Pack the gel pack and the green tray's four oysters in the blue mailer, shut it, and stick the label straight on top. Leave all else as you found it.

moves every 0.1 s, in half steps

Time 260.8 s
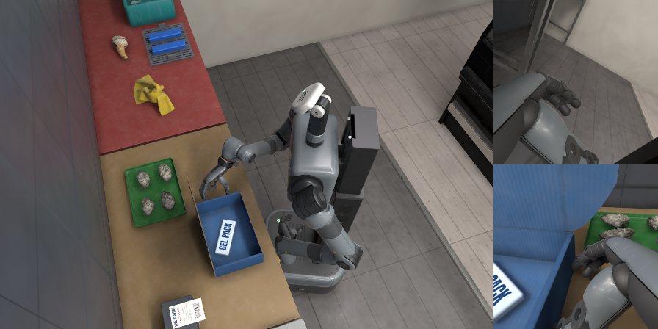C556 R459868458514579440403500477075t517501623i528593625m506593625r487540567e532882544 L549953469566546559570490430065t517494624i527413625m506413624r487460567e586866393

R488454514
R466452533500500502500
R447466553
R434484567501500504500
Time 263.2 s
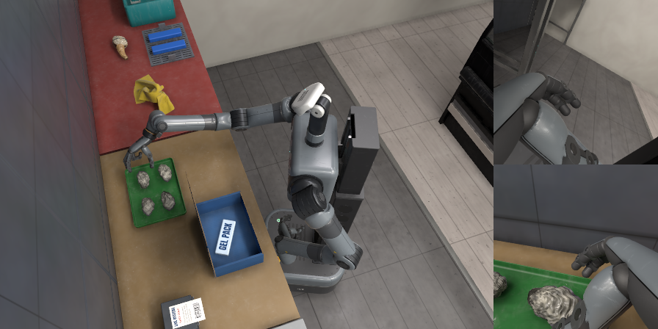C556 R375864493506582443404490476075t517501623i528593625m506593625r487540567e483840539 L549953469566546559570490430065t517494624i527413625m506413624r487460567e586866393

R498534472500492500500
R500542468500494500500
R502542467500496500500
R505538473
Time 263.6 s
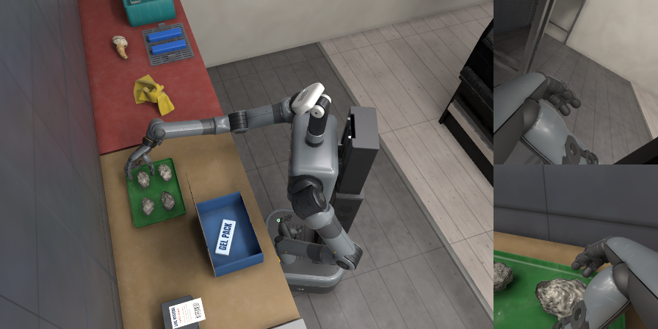C556 R375872487509582443405490471075t517501623i528593625m506593625r487540567e482839534 L549953469566546559570490430065t517494624i527413625m506413624r487460567e586866393

R503528479
R502518488
hold
hold
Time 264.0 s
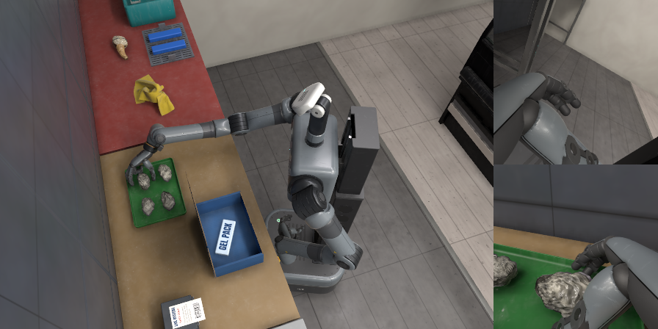C556 R376876484509582443405490471076t518501623i528593625m506593625r487540567e482839532 L549953469566546559570490430065t517494624i527413625m506413624r487460567e586866393

Rt499507500i500496500m500495500
hold
Ri500496500m500495500
Rt499506500i500496500m500495500
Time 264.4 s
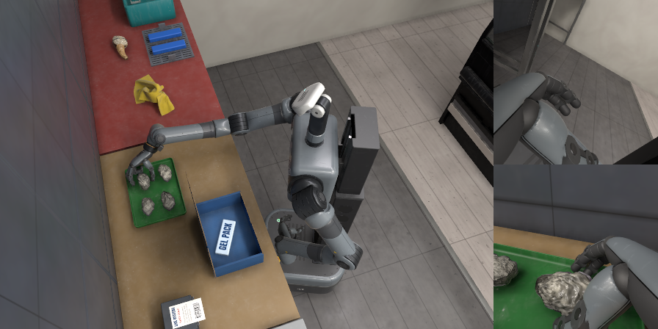C556 R376876484509582443405490471066t518506623i527588625m506588625r487540567e482839532 L549953469566546559570490430065t517494624i527413625m506413624r487460567e586866393

Rt499506500i500496500m500495500
Ri500496500m500495500
Rt499505500i500495500m500495500
Rt499505500i500495500m500495500
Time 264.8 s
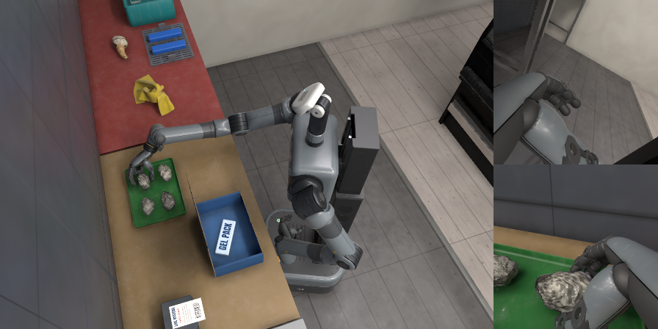C556 R376876484509582443405490471055t518511623i527583625m506581625r487540567e482839532 L549953469566546559570490430065t517494624i527413625m506413624r487460567e586866393

Rt499505500i500495500m500495500
Rt499504500i500495500m500495500
Rt499504500i500495500m500495500
Rt499504500i500495500m500495500
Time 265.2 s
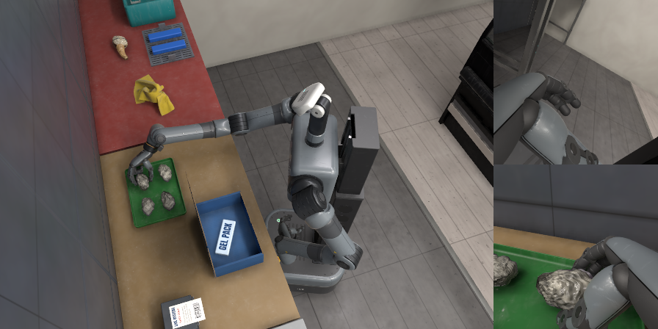C556 R376876484509582443405490471045t517515623i526577625m506576625r487540567e482839532 L549953469566546559570490430065t517494624i527413625m506413624r487460567e586866393

Rt500504500i499495500m500495500
Rt500499500i500499500m500495500
Rm500495500
Rm500495500
Rm500495500
Rt500502500i500498500m500499500
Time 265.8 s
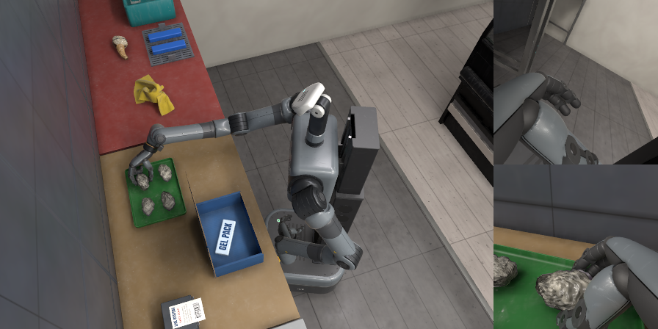C556 R375876484509582443405490471043t517513624i526576625m506570625r487540567e482839532 L549953469566546559570490430065t517494624i527413625m506413624r487460567e586866393

Rt500511499i500495499m500496498r500500499
Rt501519497i499491498m500493497r500500497
Rt501523496i499489498m500490497
Rt501521496r500500497
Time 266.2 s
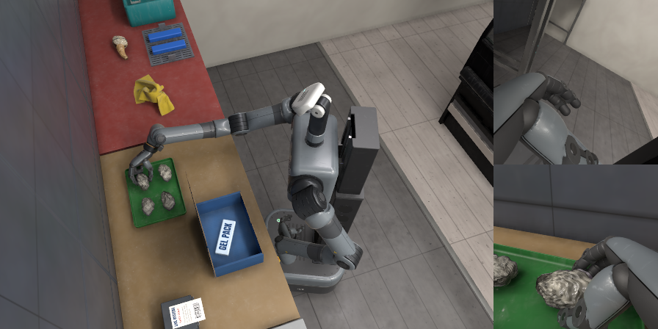C556 R376876484509582443405490471038t517517623i526574624m506569624r487540564e482839532 L549953469566546559570490430065t517494624i527413625m506413624r487460567e586866393

R502490502t501522496i499488498m500490497r500500497
R510470501r500500497
R527450503500504500500r500500497
R555442501502508500500t502513498i500494499m500494498r500500497e539562551
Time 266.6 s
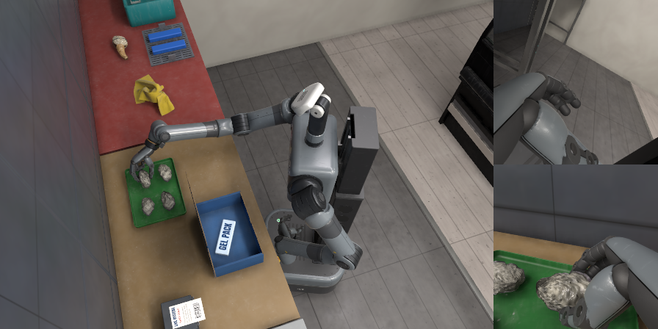C556 R380869484508582443404490473034t516519623i526571624m506568624r487540560e485844536 L548953469566546559570490430065t517494624i527413625m506413624r487460567e586866393

R577446502502510500500t503516497i499492499m500492498
R591456500502510500500t503519496i499491498m500492497r500501498
R597464499502510500500t503520496m500491497r500501498
R600468497502510500500t503522495i499488497m500489496
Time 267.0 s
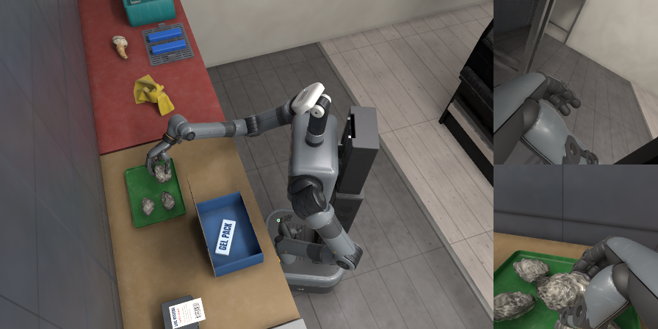C556 R400859484502583444402490482034t516519623i526571625m506567624r487541558e497859546 L549953469566546559570490430065t517494624i527413625m506413624r487460567e586866393

R600470495502510500500m500489497r500501499
R600470493502510498500
R600472491502510498500
R599472485502510498500
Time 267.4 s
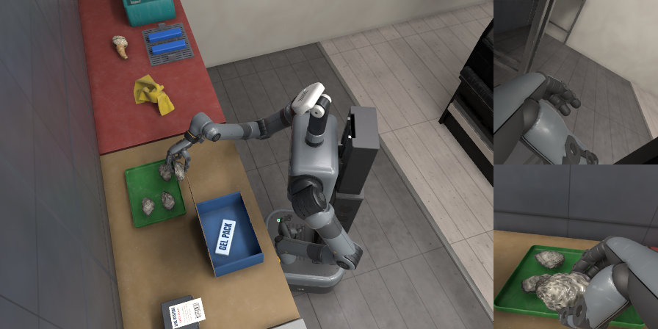C556 R422853483497583445401490491034t516518623i526571624m506566624r487542557e509869549 L549953469566546559570490430065t517494624i527413625m506413624r487460567e586866393

R598474475504510497500
R592474464504512499500
R586478450504512499500
R581480439504510497500
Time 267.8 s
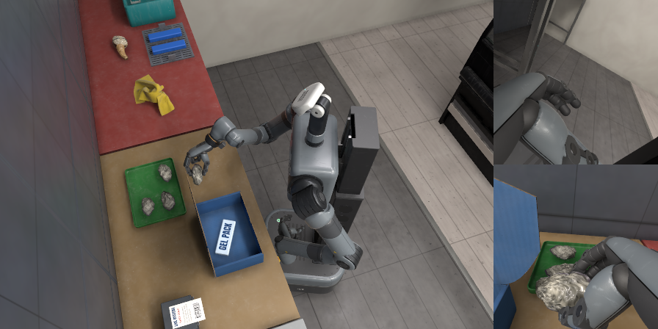C556 R442847474492585447400490500034t516518623i526571624m506566624r487542557e515873547 L549953469566546559570490430065t517494624i527413625m506413624r487460567e586866393

R573484428504510497500e484498474
R566492419504512499500e472490473
R555504414504512499500e461480479
R547516409502510500500e455472480
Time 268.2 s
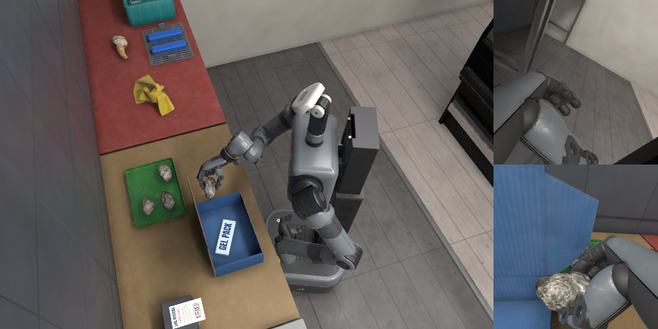C556 R455847456487586450401490509034t516518623i526571624m506566624r487542557e509871541 L549953469566546559570490430065t517494624i527413625m506413624r487460567e586867393

R536526408500510500500e447462481
R526534408500510500500e443452479
R519544411500508498500e442446475
R515554417500508498500e457460467
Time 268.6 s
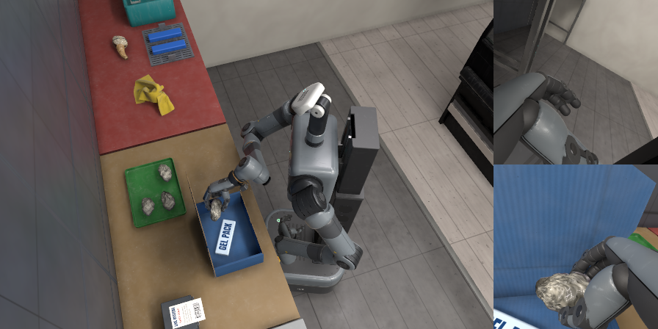C556 R461856436483586452402490516034t516518623i526571624m506566624r487542557e497861537 L549953469566546559570490430065t517494624i527413625m506413624r487460567e586866393

R511562430500508500500e483486460
R509562448e504504467
R508556467500502498500e510510483
R504546483
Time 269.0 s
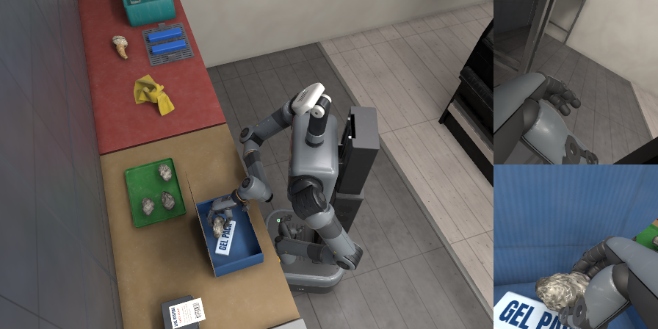C556 R463869426482587453402490520034t516518623i526571624m506566624r487542557e496860529 L549953469566546559570490430065t517494624i527413625m506413624r487460567e586866393

R499532496t503521496i499491498m500491497r500501499
Rt503522495i499490498
R500508500500500500500t503523495i499489498m500490497
hold
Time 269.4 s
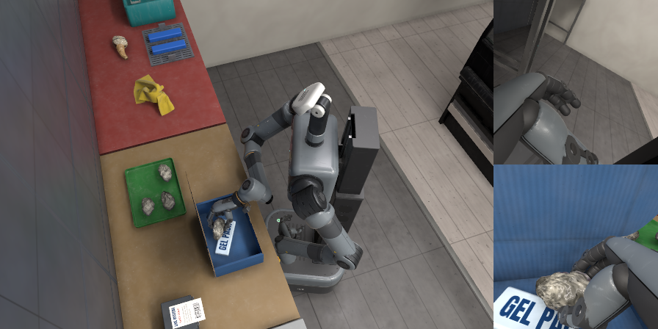C556 R463871426482586452402491520034t518519623i526572625m506567625r486543556e497861530 L549953469566546559570490430065t517494624i527413625m506413624r487460567e586866393

Rt502522495
R498500500500500500500
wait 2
R500502500
R500500500
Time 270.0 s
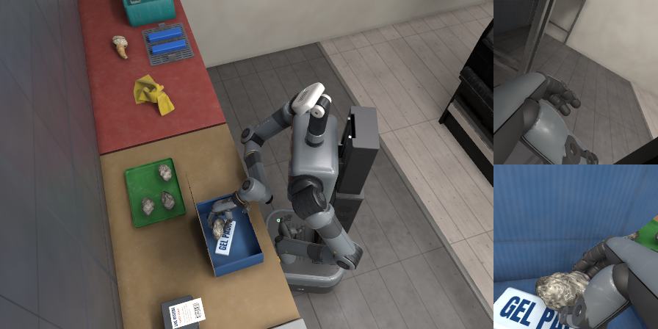C556 R463870426482586452402491520033t518519623i526571625m506566625r486543556e497861530 L549953469566546559570490430065t517494624i527413625m506413624r487460567e586867393

hold
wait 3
Rt500512498i500493499m500494498
Rt500501500i500499500m500499500
Rt500499500i500501500m500501500
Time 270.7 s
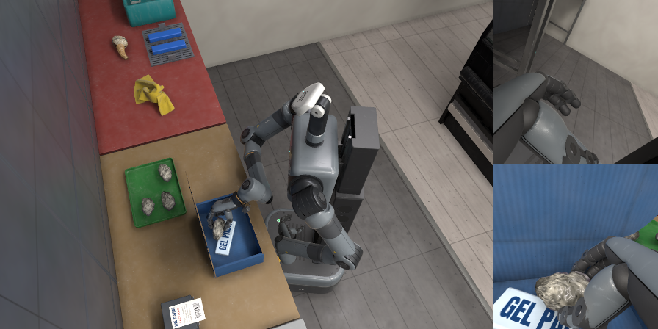C556 R462870426482586452402491520035t517518624i526572625m506567625r486543556e497861530 L549953469566546559570490430065t517494624i527413625m506413624r487460567e586866393

Rt500499500i500502500m500502500
Rt500499500i500502500m500502500
Rt500498500i500503500m500502500
Rt500493500i501507500m500511500r500499503
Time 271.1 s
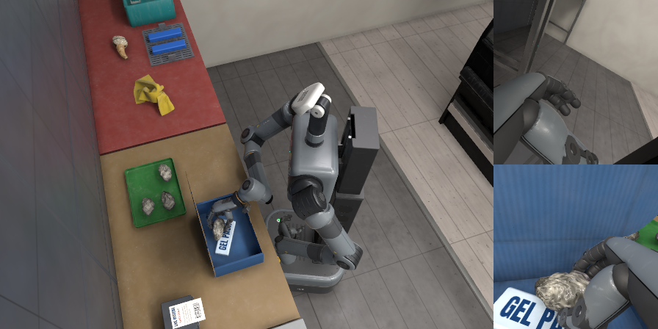C556 R462870426482586452402491520039t517516624i526574625m506569625r486543556e497861530 L549953469566546559570490430065t517494624i527413625m506413624r487460567e586866393

Rt500488500i501511500m500517500r500499505
Rt500491500i501511500r500499505
Rt500496500r500499505
Rr500499505
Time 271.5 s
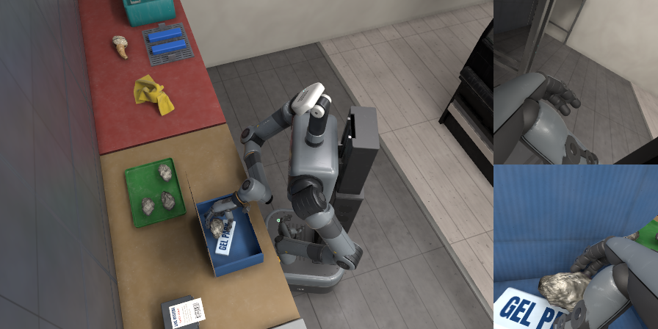C556 R462870426482586452402491520064t517506624i527587625m506586625r487542562e497861530 L549953469566546559570490430065t517494624i527413625m506413624r487460567e586866393

Rr500499505
R500490502r500499503
R499472506502500500500
R497452521502498500500
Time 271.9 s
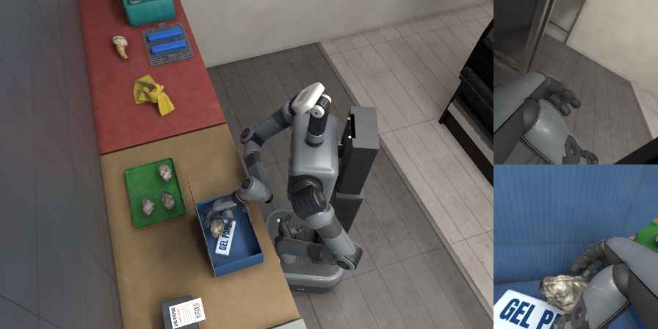C556 R462868426482586453402491520064t517506624i527587625m506586625r487540566e496861529 L549953469566546559570490430065t517494624i527413625m506413624r487460567e586866393

R492434543500496500500e486484528
R487432566498494498500e481476553
R484440581498492498500e491480570
R480450589500490498500e506490578
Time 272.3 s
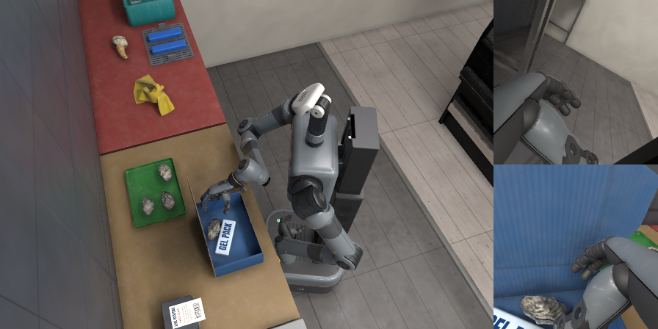C556 R460854439485586451402491516064t517506624i527587625m506586625r487540566e494857540 L549953469566546559570490430065t517494624i527413625m506413624r487460567e586867393

R478458594499488496500e517494584
R474466596499486496500
R468476597500482498500
R458486592500476498500
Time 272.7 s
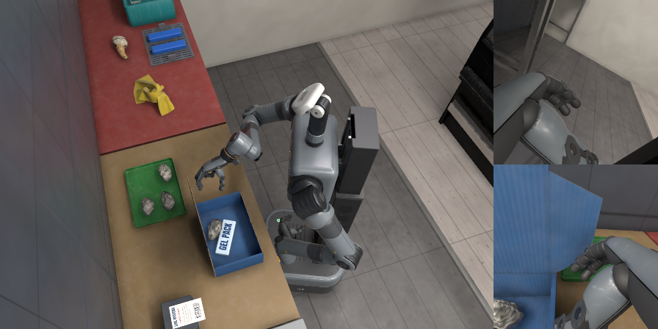C556 R454846460492586449400494504064t517506624i527587625m506586625r487540566e500856559 L549953469566546559570490430065t517494624i527413625m506413624r487460567e586867393

R440496583498472498500
R423506561496468499500
R408512534496466499500
R400516509494466501500
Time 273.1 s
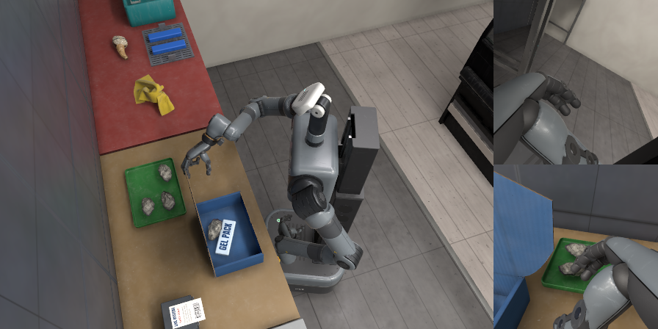C556 R438847474506585447402495480064t517506624i527587625m506586625r487540566e505853570 L549953469566546559570490430065t517494624i527413625m506413624r487460567e586867393

R398522493494466503500
R399528485494466503500
R405532480494466501500
R412538475496466503500
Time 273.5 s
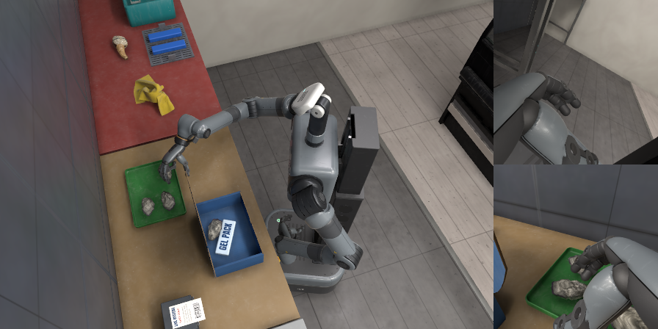C556 R417853472520582447411493455064t517506624i527587625m506586625r487540566e495847562 L549953469566546559570490430065t517494624i527413625m506413624r487460567e586867393

R420542472496466503500
R438544470496472503500
R464542472498482502500
R487534478500490502500
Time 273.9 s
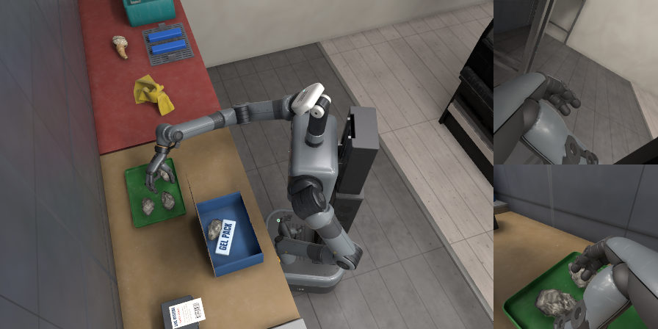C556 R403862467530581450422490438064t517506624i527587625m506586625r487540566e486841548 L549953469566546559570490430065t517494624i527413625m506413624r487460567e586867393

R496516488
hold
hold
R507518489500498500500t499497500i500502500m500504500
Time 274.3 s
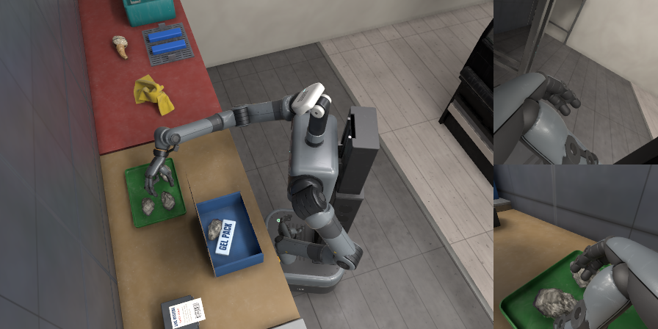C556 R403863465530581450423490437064t517506624i527587625m506586625r487540566e485841546 L549953469566546559570490430065t517494624i527413625m506413624r487460567e586867393

R514536480500496500500t499495500i501505500m500507500
R517544474500496500500
R517542474t500497500
R515538478
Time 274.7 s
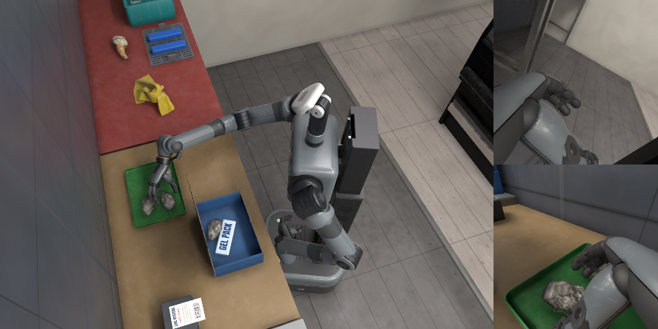C556 R406872460531581451425489435075t516501624i528592625m506593625r487540566e487845544 L549953469566546559570490430065t517494624i527413625m506413624r487460567e586867393

R512530482
R507516491
hold
hold
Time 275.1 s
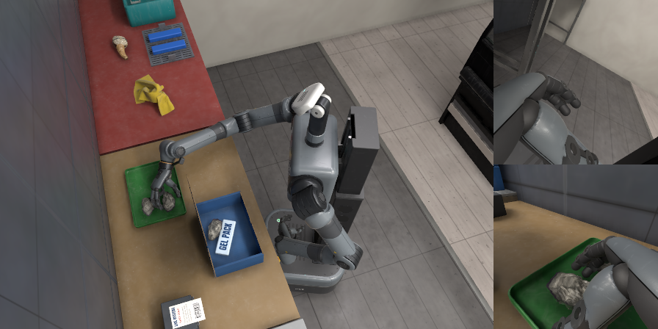C556 R408876458531581451425489435075t517501624i528592625m506593625r487540566e487847543 L549953469566546559570490430065t517494624i527413625m506413624r487460567e586867393

R500502500
Rt500502500i500499500m500498500
Rt500504500i500497500m500496500
hold
Rt499504500i500497500m500495500
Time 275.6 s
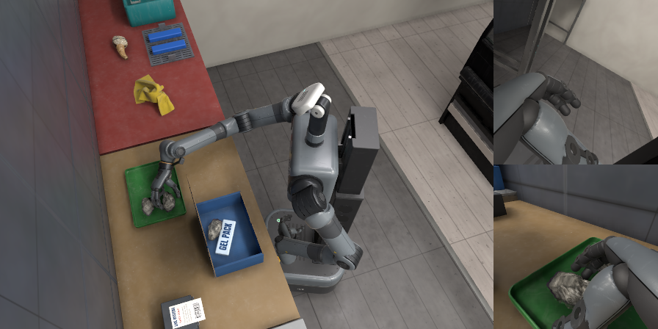C556 R408876458531581451425490435070t518503624i527590625m506590625r487540566e487847543 L549953469566546559570490430065t517494624i527413625m506413624r487460567e586867393

Rt499504500i500497500m500495500
Rt499504500i500497500m500495500
Rt499504500i500497500m500495500
Rt499504500i500496500m500494500
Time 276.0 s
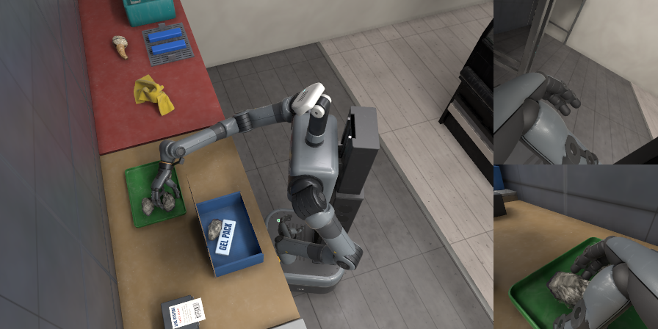C556 R408876458531581451425490435062t518507624i527586625m506583625r487540566e487847543 L549953469566546559570490430065t517494624i527413625m506413624r487460567e586867393

Rt499504500m500494500
Rt499504500i500496500m500494500
Rt499504500i500496500m500494500
Rt499504500i500496500m500494500
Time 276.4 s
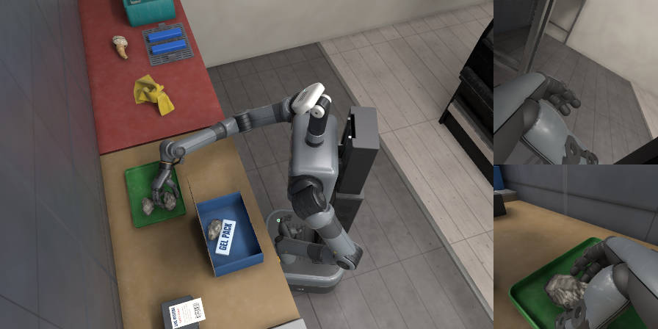C556 R408876458531581451425490435052t517510624i527581625m506576625r487540566e487847543 L549953469566546559570490430065t517494624i527413625m506413624r487460567e586867393

Rt500504500i500495500m500494500
Rt500504500i500495500m500494500
Rt500505500i499494500m500493499
Rt500499500i499494500m500498499
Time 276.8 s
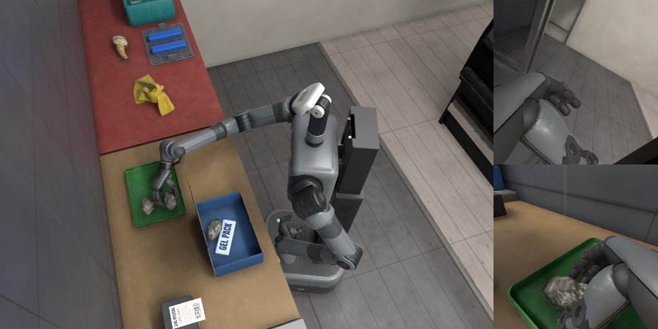C556 R408876458531581451425489435044t517513624i526575625m506571625r487540566e488847543 L549953469566546559570490430065t517494624i527413625m506413624r487460567e586867393

Rt500501500i500499500m500498499
Rt500510499i500496499m500495498r500500499
Rt501519497i499493498m500491497r500500497
Rt501523496i499490497m500489496
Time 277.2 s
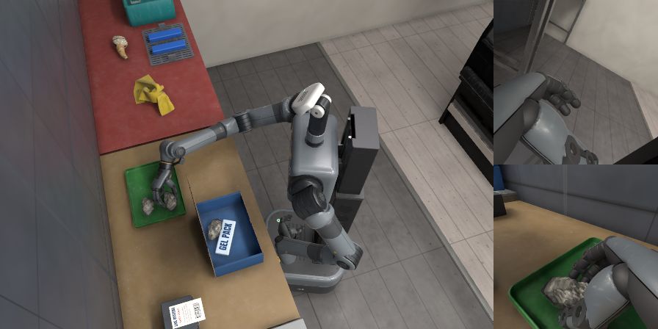C556 R408876458531581451425489435032t517521623i526572624m506568624r487540564e488847543 L549953469566546559570490430065t517494624i527413625m506413624r487460567e586867393

R500498500t501515498i499492498m500490497r500500497
R504478503i499492499m500491498r500500497
R513454510r500500497
R532442526t501511498r500500497e508494547
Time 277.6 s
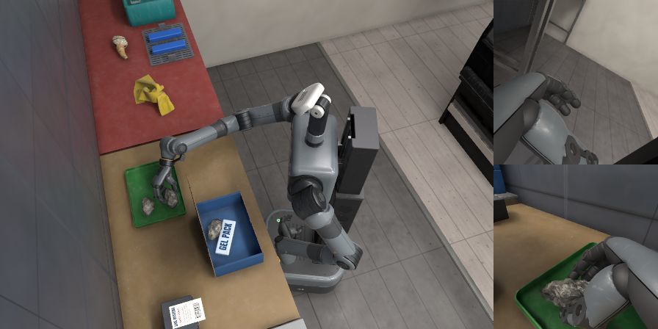C556 R410870459531581451425489435030t517521623i526570624m506565624r487540561e488847545 L549953469566546559570490430065t517494624i527413625m506413624r487460567e586867393

R552440540t501513498r500500497
R567448550t501515497i499492498m500492497
R576456553500500500500t501517496i499491498m500491497r500501498
R579462550500502500500t501518496m500490497
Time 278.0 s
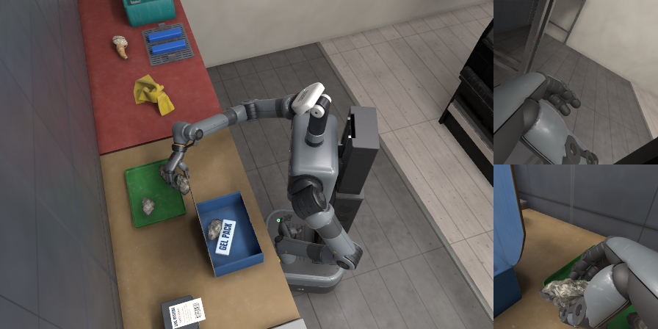C556 R425859470530582451424489436029t517521623i526569624m506565624r487541558e495849561 L549953469566546559570490430065t517494624i527413625m506413624r487460567e586866393

R585462545t501520496i499489498m500489497r500501499
R589464535r500501499
R591468518498498500500
R587474485498496500500
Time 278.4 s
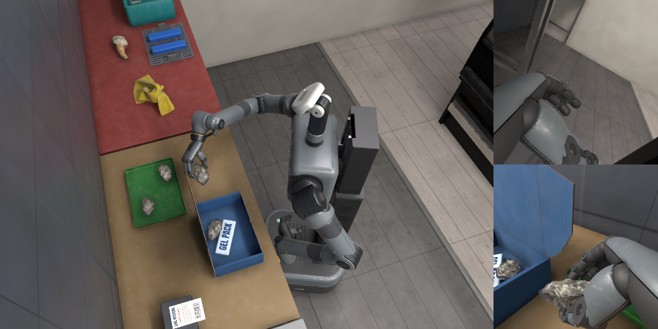C556 R444852476529582450424487436029t517521623i526569625m506565625r487542557e507851574 L549953469566546559570490430065t517494624i527413625m506413624r487460567e586866393

R581482453500492500500
R569490430502490500500
R558494418502490498500
R553500412500488498500
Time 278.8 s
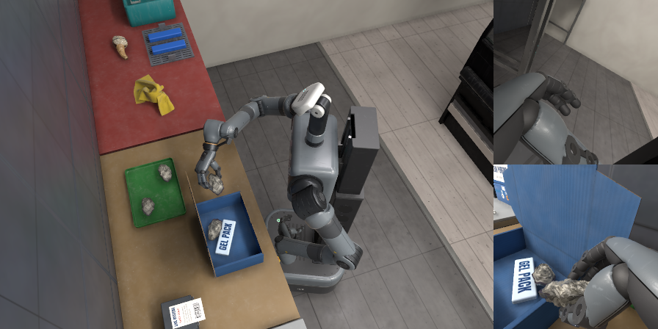C556 R459850460532582453429488431029t517521623i526569625m506565625r487542557e505853570 L549953469566546559570490430065t517494624i527413625m506413624r487460567e586866393

R551506411500488500500
R547510409500488500500
R545514409500488500500
R543518410500488500500
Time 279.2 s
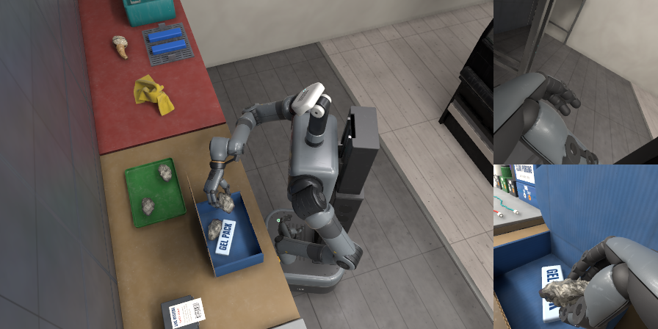C556 R469852440537582457436489424029t517521623i526569625m506565625r487542557e498855558 L549953469566546559570490430065t517494624i527413625m506413624r487460567e586866393

R541522410500488500500
R541526412498488498500
R539532412498488498500
R537540414500490500500
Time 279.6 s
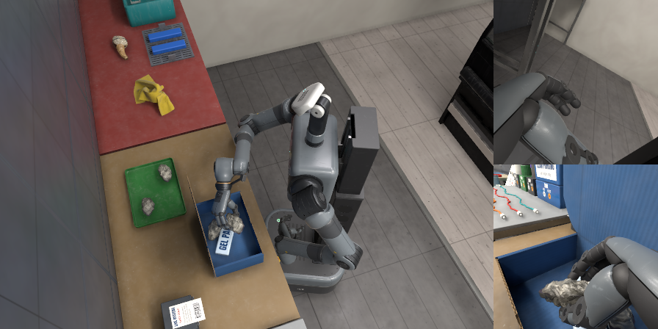C556 R478859421542582460443489418029t517521623i526569625m506565625r487542557e494856544 L549953469566546559570490430065t517494624i527413625m506413624r487460567e586866393

R534546421500490500500e489498445
R526552438498492498500e487490465
R517554457498494500500e497500478
R507548479e506510487
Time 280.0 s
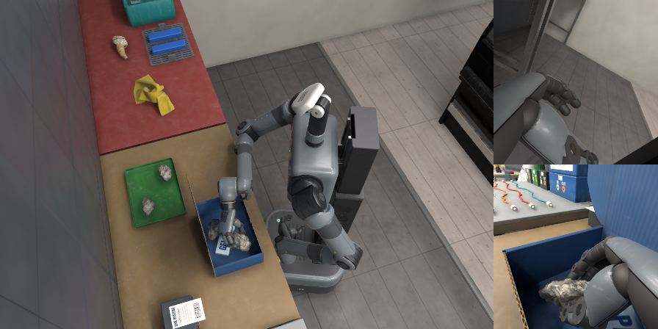C556 R484870408544582463448489415029t517521623i526569625m506565625r487542557e492856534 L549953469566546559570490430065t517494624i527413625m506413624r487460567e586867393

R503536492
R502520498t501516496i500491497m500490496r500501499
Rt500514497i500492498m500491497
Rt501517496i500491498
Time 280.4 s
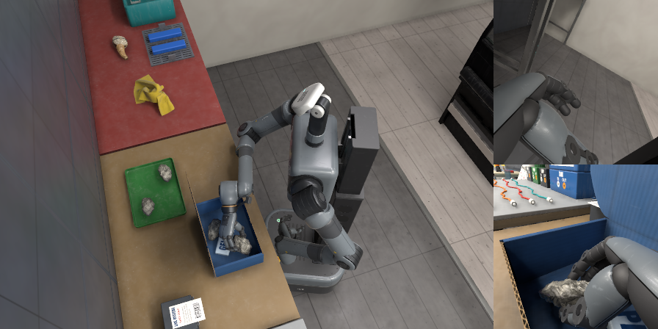C556 R484874407544582462448489415029t517521623i526569624m506565625r486543556e493857533 L549953469566546559570490430065t517494624i527413625m506413624r487460567e586867393

Rt501519495i500490498m500490496
Rt501515497i500492498m500492497
Rt500505499i500497499m500497499
Rt500499500i500501500m500501500
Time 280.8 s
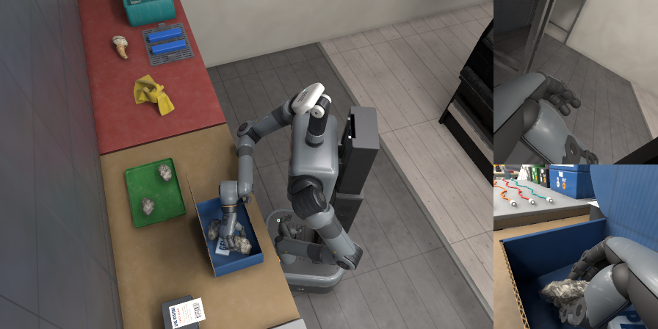C556 R484874408544582462448489415030t517520623i526569625m506565625r486543556e493857534 L549953469566546559570490430065t517494624i527413625m506413624r487460567e586867393

Rt500499500
Rt500498500i500502500m500502500
Rt500498500i500502500m500502500
Rt500495500i501506500m500507500r500499502
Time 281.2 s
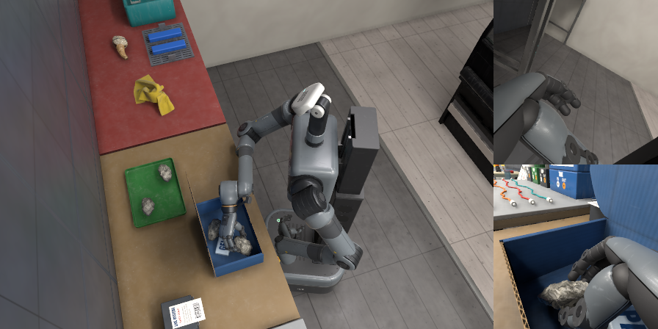C556 R484874408544582462448489415036t516517623i526572625m506568625r486543556e494857534 L549953469566546559570490430065t517494624i527413625m506413624r487460567e586867393

Rt501489500i501511500m500515499r500499505
Rt501485500i501514500m500518499r500499505
Rt500490500r500499505
Rt500496500r500499505
